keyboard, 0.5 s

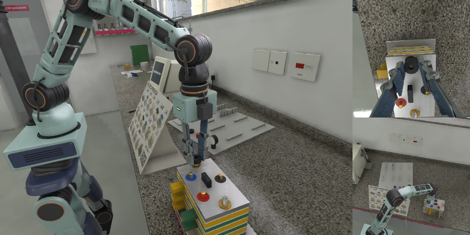R 34 321 454, 0 100 1, 86 0 51, 28. Base. Camera 498, -3 41 91, 100 7 0

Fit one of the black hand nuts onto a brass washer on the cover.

> f1 e24 x10
